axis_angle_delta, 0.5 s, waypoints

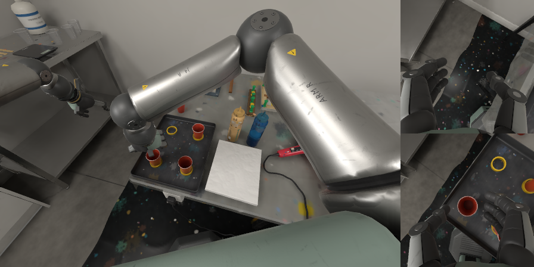R 511 113 145, 45 12 -88, 25 -97 -1, 67, tips 0 -43 145, 23 42 147, 0 41 147, -23 41 147. L 778 367 137, 47 -1 -88, -3 -100 0, 77, tips 0 48 145, 23 -46 147, 0 -46 147, -23 -46 147. Base. Camera 131 -12 647, 62 -12 -78, -19 -98 0

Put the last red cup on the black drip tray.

right position: 0.0 0.1 0.0; gripper: 6.6; thumb: 0.0 0.0 0.0; index: 0.0 0.0 0.0; middle: 0.0 -0.1 0.0; ring: 0.0 -0.1 0.0
left position: 0.0 0.0 0.0; gripper: 7.7; thumb: 0.0 0.0 0.0; index: 0.0 -0.1 0.0; middle: 0.0 -0.1 0.0; ring: 0.0 -0.1 0.0
base: -0.1 -0.5 -2.6
